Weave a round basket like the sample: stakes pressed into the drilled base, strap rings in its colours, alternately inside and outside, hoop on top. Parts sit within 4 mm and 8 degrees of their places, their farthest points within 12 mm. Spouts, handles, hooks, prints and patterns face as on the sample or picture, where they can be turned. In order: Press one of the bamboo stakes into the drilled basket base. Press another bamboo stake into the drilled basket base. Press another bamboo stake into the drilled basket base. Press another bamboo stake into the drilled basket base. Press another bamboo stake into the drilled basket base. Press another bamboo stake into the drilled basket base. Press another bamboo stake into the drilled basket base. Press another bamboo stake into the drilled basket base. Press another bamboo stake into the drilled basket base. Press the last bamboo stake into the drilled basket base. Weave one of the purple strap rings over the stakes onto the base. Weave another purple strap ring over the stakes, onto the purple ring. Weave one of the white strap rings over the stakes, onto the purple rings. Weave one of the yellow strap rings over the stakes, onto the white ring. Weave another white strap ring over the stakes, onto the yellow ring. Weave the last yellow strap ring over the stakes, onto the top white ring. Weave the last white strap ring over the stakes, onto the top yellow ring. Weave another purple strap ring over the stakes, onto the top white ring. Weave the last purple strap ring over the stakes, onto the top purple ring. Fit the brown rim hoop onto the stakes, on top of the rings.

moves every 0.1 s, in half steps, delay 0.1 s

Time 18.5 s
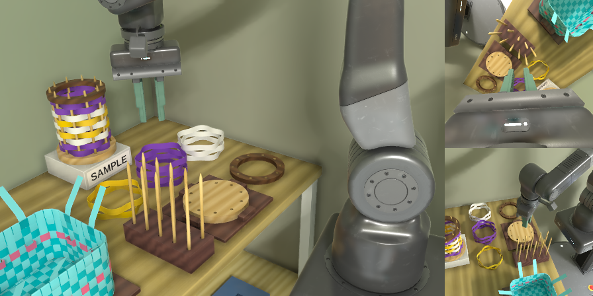C528 R463592452499600500401499487020e536488418

R503566494499500504500
R501544496
R503522497
R501506499501500501500
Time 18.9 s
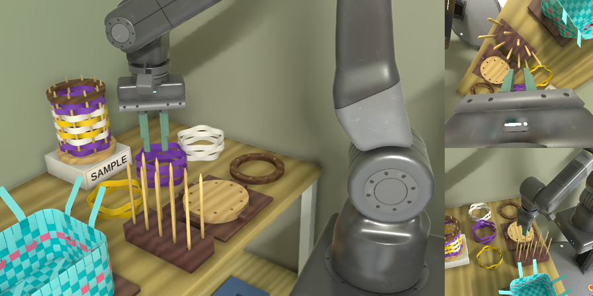C528 R463604451497600499401497487020e531489419

hold
hold
hold
R501524499
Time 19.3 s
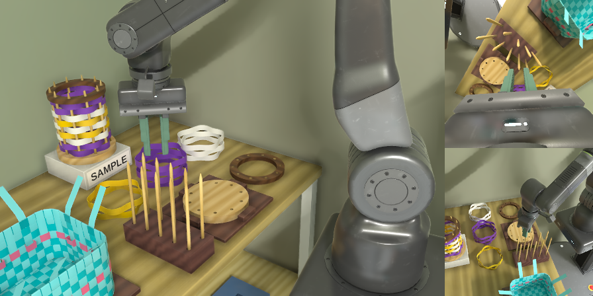C528 R463604451496600500401496487020e531489419

R499550499
R497572497
R497580497
R500574497
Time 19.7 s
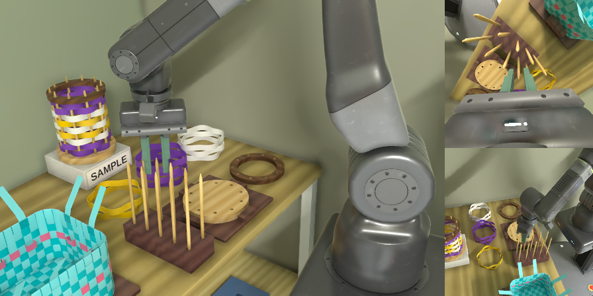C528 R463618450497600500401497487020e521492421

R499554499
R501528499
R503508500
hold
